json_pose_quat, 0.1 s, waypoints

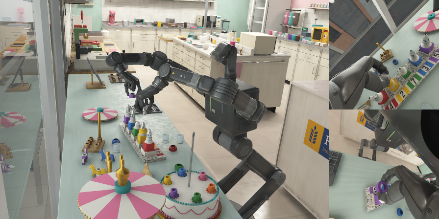R 495 -281 186, 0 1 -100, -78 62 1, 32, tips 15 23 124, 23 69 125, 7 70 125, -10 42 56, -22 42 51. L 531 -3 190, 0 0 -100, -94 33 0, 13, tips 15 -33 124, 24 -59 125, 6 -63 125, -10 -43 56, -22 -42 50. Base. Camera 1072 1313 724, -42 -84 -35, -90 43 5
{"right": {"position": [0.495, -0.281, 0.186], "rotation": [0.000, 0.433, -0.901, -0.004], "gripper": 0.032, "thumb": [0.015, 0.023, 0.124], "index": [0.023, 0.069, 0.125], "middle": [0.007, 0.070, 0.125], "ring": [-0.010, 0.042, 0.056], "little": [-0.022, 0.042, 0.051]}, "left": {"position": [0.531, -0.003, 0.190], "rotation": [0.000, -0.577, 0.817, 0.002], "gripper": 0.013, "thumb": [0.015, -0.033, 0.124], "index": [0.024, -0.059, 0.125], "middle": [0.006, -0.063, 0.125], "ring": [-0.010, -0.043, 0.056], "little": [-0.022, -0.042, 0.050]}, "base": [0.000, 0.000, 0.000]}

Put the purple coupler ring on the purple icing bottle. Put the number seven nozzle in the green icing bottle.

{"right": {"rotation": [0.001, 0.431, -0.902, -0.003], "gripper": 0.018, "thumb": [0.016, 0.037, 0.121], "index": [0.023, 0.064, 0.124], "middle": [0.006, 0.064, 0.123], "ring": [-0.011, 0.042, 0.056], "little": [-0.021, 0.041, 0.051]}, "left": {"rotation": [0.002, -0.583, 0.813, 0.001], "gripper": 0.001, "thumb": [0.016, -0.045, 0.120], "index": [0.023, -0.053, 0.123], "middle": [0.006, -0.057, 0.123], "ring": [-0.010, -0.042, 0.056], "little": [-0.021, -0.041, 0.051]}, "base": [0.002, -0.024, 0.127]}
